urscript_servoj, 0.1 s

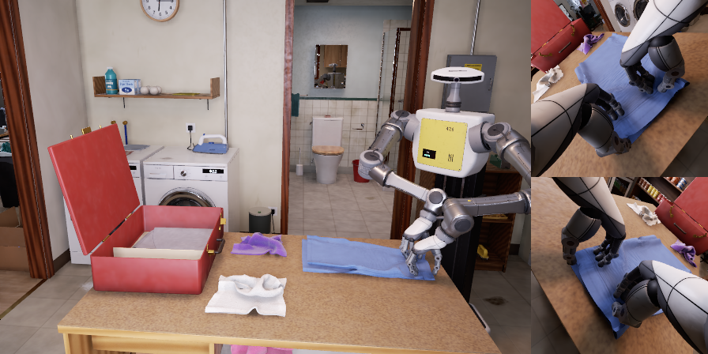R joints 72 2 -91 85 43 -90 126, 554 188 21, -10 10 -99, 92 -36 -13, 12, tips 18 43 130, 24 68 134, 7 74 134, -11 74 131. L joints 47 58 -58 97 83 -54 -19, 632 264 24, -11 9 -99, -48 87 13, 45, tips 14 -21 134, 25 -82 135, 7 -82 135, -11 -81 131. Torso joints 744. Base. Camera 1931 929 729, -62 -74 -27, -77 64 1
servoj([1.2615, 0.0404, -1.5810, 1.4892, 0.7514, -1.5692, 2.2078]) # right
rq_move(226) # right
set_thumb([0.018, 0.043, 0.130]) # right
set_index([0.024, 0.068, 0.134]) # right
set_middle([0.007, 0.074, 0.134]) # right
set_ring([-0.011, 0.074, 0.131]) # right
servoj([0.8119, 1.0060, -1.0148, 1.6964, 1.4432, -0.9399, -0.3304]) # left
rq_move(145) # left
set_thumb([0.014, -0.021, 0.134]) # left
set_index([0.025, -0.082, 0.135]) # left
set_middle([0.007, -0.082, 0.135]) # left
set_ring([-0.011, -0.081, 0.131]) # left
set_torso([0.744])
set_base([0.000, 0.000, 0.0000])

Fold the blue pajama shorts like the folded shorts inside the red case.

servoj([1.2567, 0.0396, -1.5755, 1.4801, 0.7616, -1.5579, 2.1978]) # right
rq_move(208) # right
set_thumb([0.016, 0.035, 0.133]) # right
set_index([0.025, 0.070, 0.135]) # right
set_middle([0.007, 0.072, 0.135]) # right
set_ring([-0.011, 0.072, 0.131]) # right
servoj([0.8166, 0.9998, -1.0232, 1.6844, 1.4426, -0.9529, -0.3305]) # left
rq_move(183) # left
set_thumb([0.015, -0.036, 0.131]) # left
set_index([0.024, -0.074, 0.134]) # left
set_middle([0.007, -0.078, 0.134]) # left
set_ring([-0.011, -0.077, 0.131]) # left
set_base([0.000, 0.000, 0.0002])
